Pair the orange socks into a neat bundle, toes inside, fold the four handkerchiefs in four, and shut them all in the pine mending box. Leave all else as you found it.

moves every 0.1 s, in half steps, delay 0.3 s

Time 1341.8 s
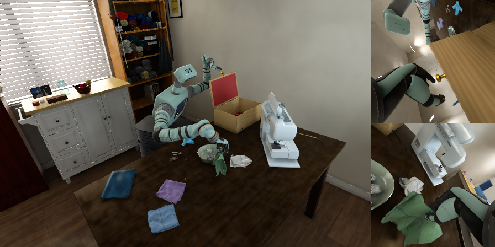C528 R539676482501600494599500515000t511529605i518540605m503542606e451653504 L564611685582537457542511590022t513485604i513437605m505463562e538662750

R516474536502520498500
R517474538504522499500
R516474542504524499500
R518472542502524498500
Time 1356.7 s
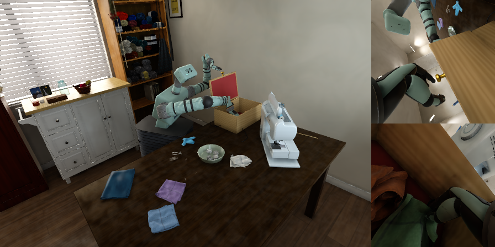C528 R588705615501600500565499424000t511530605i518540605m504540606e524638579 L565611686582536457542511590022t513485604i513437605m505463562e538662750

hold
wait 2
Rt503516494i499494497m500498498
Rt502502498i500508501m500510500
Rt501491499i500516501m500514500
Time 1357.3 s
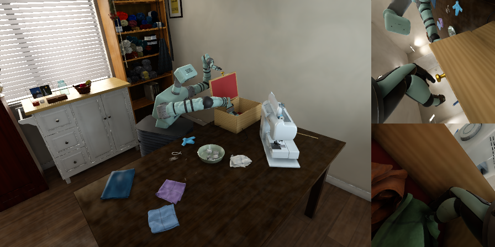C528 R588707614502600497565496424000t511530605i518540605m504540606e525639579 L565611686582536457542511590022t513485604i513437605m505463562e538662750

Rt501488500i500518500m500517500
hold
Ri500506500m500506500
Rt500498500i500501500
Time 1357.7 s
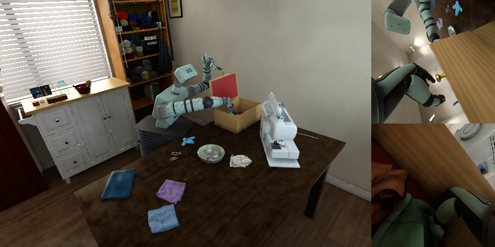C528 R588707614502600497565497424010t512528604i518550606m503550605e525639579 L565611686582536457542511590022t513485604i513437605m505463562e538662750

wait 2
R496494499
R496494501
R496492501
R496488501
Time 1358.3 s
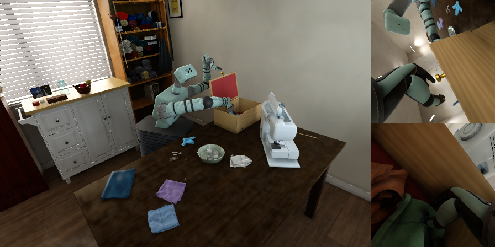C528 R588707614502600497565497424026t512520604i518559605m503559605e525639579 L565611686582536457542511590022t513485604i513437605m505463562e538662750

R496484501
R496478499
R496472499
R494466501504500503500
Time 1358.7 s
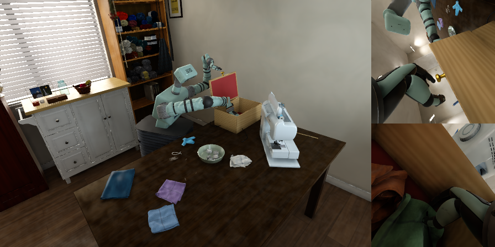C528 R588706615502600497565497424026t512520604i518559605m503559605e525638579 L565611686582536457542511590022t513485604i513437605m505463562e538662750

R493460503507500505500
R493452507511500508500
R488448508512500511500
R486444511514498513500
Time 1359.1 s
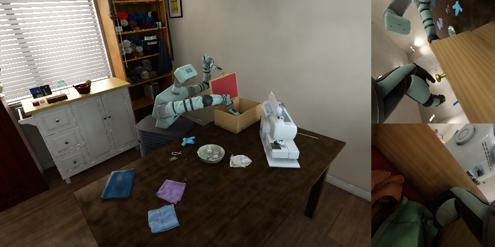C528 R587700615501600498565498424026t512520604i518559605m503559605e524635579 L565611686582536457543511590022t513485604i513437605m505463562e538662750

R483442515515496515500
R480444517519496518500
R480446519521496518500
R480452519517496516500
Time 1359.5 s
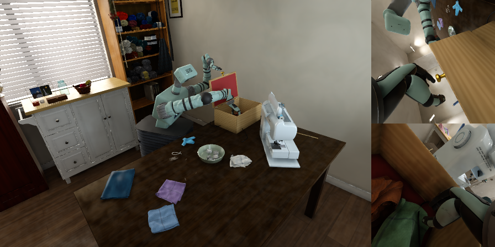C528 R585690618494600508566510425026t512520604i518559605m503559605e523630577 L565611686582536457543511590022t513485604i513437605m505463562e538662750

R482460517515496515500
R485468513514498513500
R488476508512498511500
R493486503
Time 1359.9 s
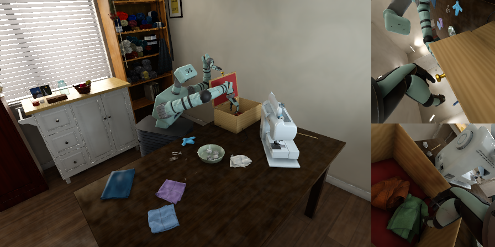C528 R581678622481596521565528430026t512520604i518559605m503559606e521626575 L565611686582536457542511590022t513485604i513437605m505463562e538662750

hold
hold
R501470486496500497500t500497501i500503500m500503500
R505444473491500492500t500494501i500506500m500506500
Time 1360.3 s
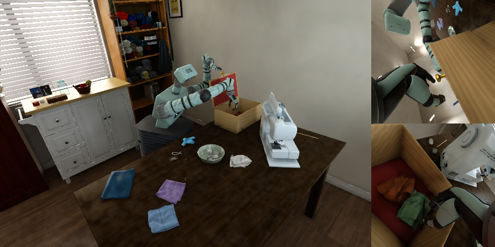C528 R579674625473592528564539434026t512520604i518559605m503559606e521625575 L565611686582536457542511590022t513485604i513437605m505463562e538662750

R505438466490500490500t500495500
R501444462492498490500
R501462455491496492500
R497478451491496492500
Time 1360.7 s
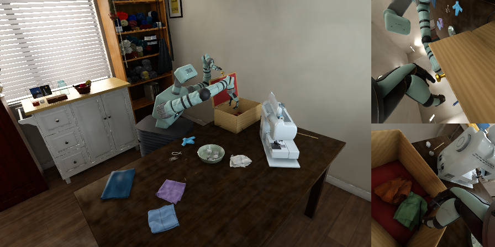C528 R580668622476594526565535433032t512517605i518561605m503562606e520622575 L565611686582536457542511590022t513485604i513437605m505463562e538662750

R492486446493496493500
R486490438493496493500
R477492428493496493500
R471492421493496495500
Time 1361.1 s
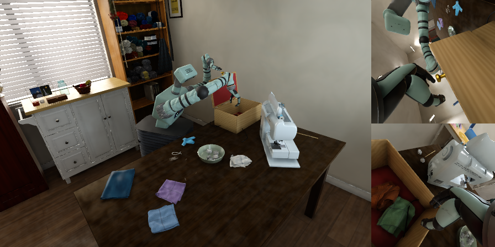C528 R581660612482596519568526432038t512514604i518565605m503565606e517617569 L565611686582536456543511590022t513485604i513437605m505463562e538662750

R466492414493496495500
R460492411493496493500
R455494408493494493500
R453494407493494495500
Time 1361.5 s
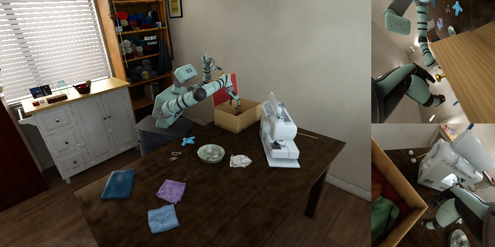C528 R577658597487598513572519433038t512514604i518565605m503565606e511615554 L565611686582536456543511590022t513485604i513437605m505463562e538662750

R450496409493496495500
R450498411493496495500e442524430
R450498413496494497500e436526433
R450500413498494500500e430524440
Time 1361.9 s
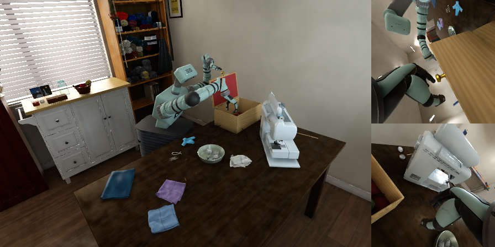C528 R568657577493599508576511436038t512514604i518565605m503565606e499615535 L565611686582536456543511590022t513485604i513437605m505463562e538662750

R448500412498496500500
R446504410498496500500
R446504410498494500500
R444506410498494500500
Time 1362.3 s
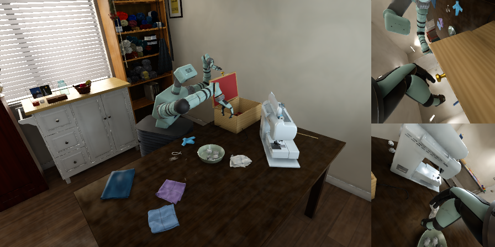C528 R557658557496600504579506439038t512514604i518565605m503565606e483619520 L565611686582536456543511590022t513485604i513437605m505463562e538662750

R440508409500496500500
R440508411500496500500
R439510413498496500500
R437512414498494498500
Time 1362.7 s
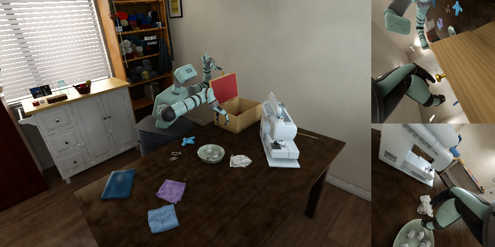C528 R545659537497600503581504442038t512514604i518565605m503565606e463625511 L565611686582536456543511590022t513485604i513437605m505463562e538662750

R435512416498494498500
R432512420498496500500
R431514424498496500500
R431516427498494498500
